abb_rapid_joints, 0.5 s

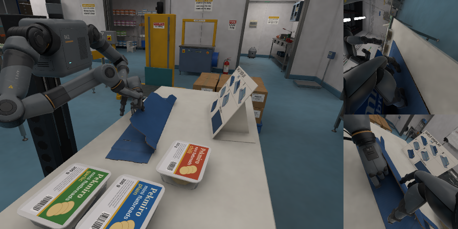R joints 4 48 -37 139 23 -72 28, 428 -109 93, 1 0 -100, 85 53 1, 61, tips 17 -6 124, 28 100 124, 6 44 75, -13 41 67. L joints 19 52 -64 122 25 -28 -27, 443 9 5, 55 -15 -82, 9 99 -12, 26, tips 15 -18 106, 27 -77 107, 6 -44 69, -13 -41 61. Torso joints 714. Base. Camera 717 -943 476, -11 90 -42, 99 13 3
T_ROB_R: MoveAbsJ [4.1,47.6,-36.7,139.4,23.4,-72.0,28.3], vmax, fine, tool0;
T_ROB_R: g_MoveTo 61.4;
T_ROB_R: Set_thumb [16.8,-6.0,123.8];
T_ROB_R: Set_index [28.5,100.0,124.5];
T_ROB_R: Set_middle [5.6,43.8,74.9];
T_ROB_R: Set_ring [-13.1,40.6,67.0];
T_ROB_L: MoveAbsJ [19.0,51.6,-64.3,121.9,24.7,-28.0,-26.7], vmax, fine, tool0;
T_ROB_L: g_MoveTo 26.1;
T_ROB_L: Set_thumb [14.5,-18.1,106.5];
T_ROB_L: Set_index [26.8,-77.4,107.1];
T_ROB_L: Set_middle [5.6,-44.0,68.5];
T_ROB_L: Set_ring [-13.3,-40.8,60.7];
Set_torso [713.8];
Set_base [0.0,0.0,0.0];

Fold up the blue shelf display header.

T_ROB_R: MoveAbsJ [19.0,42.2,-33.9,130.8,30.1,-81.4,32.2], vmax, fine, tool0;
T_ROB_R: g_MoveTo 55.6;
T_ROB_R: Set_thumb [17.1,-5.8,123.2];
T_ROB_R: Set_index [27.4,88.2,127.0];
T_ROB_R: Set_middle [5.6,43.9,74.9];
T_ROB_R: Set_ring [-13.1,40.8,67.1];
T_ROB_L: MoveAbsJ [19.1,51.0,-65.0,119.6,25.1,-27.1,-27.5], vmax, fine, tool0;
T_ROB_L: g_MoveTo 27.5;
T_ROB_L: Set_thumb [17.5,-16.1,107.5];
T_ROB_L: Set_index [26.8,-76.4,109.1];
T_ROB_L: Set_middle [5.6,-43.9,71.7];
T_ROB_L: Set_ring [-13.3,-40.4,64.2];
Set_torso [712.8];
Set_base [-0.1,0.0,0.0];
